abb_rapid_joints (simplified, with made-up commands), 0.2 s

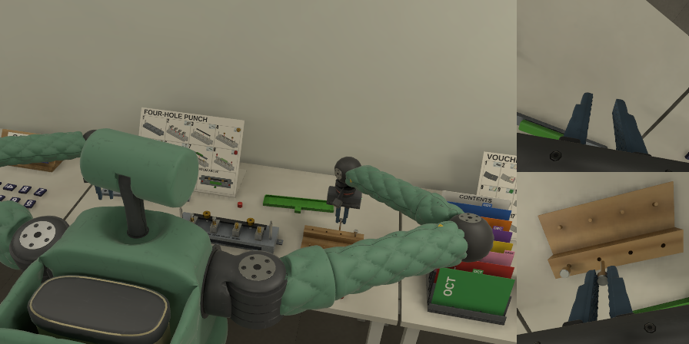R joints 89 62 -103 104 -94 77 -137, 749 -397 101, 0 0 -100, 0 100 0, 12. L joints 102 74 -111 125 87 -80 71, 602 392 172, 0 0 -100, -34 94 -1, 26. Torso joints 670. Base. Camera -670 -395 1296, 79 16 -59, 21 -98 2
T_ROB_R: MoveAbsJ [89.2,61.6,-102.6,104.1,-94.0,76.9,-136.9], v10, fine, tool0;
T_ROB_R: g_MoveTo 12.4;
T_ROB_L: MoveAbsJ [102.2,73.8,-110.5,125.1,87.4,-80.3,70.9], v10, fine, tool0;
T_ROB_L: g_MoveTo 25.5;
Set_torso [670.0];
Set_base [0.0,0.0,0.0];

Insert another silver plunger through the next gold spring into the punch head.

T_ROB_R: MoveAbsJ [89.7,60.2,-101.7,106.6,-93.9,78.4,-133.0], v200, fine, tool0;
T_ROB_R: g_MoveTo 0.4;
T_ROB_L: MoveAbsJ [102.2,73.7,-110.5,125.0,87.4,-80.3,70.8], v10, fine, tool0;
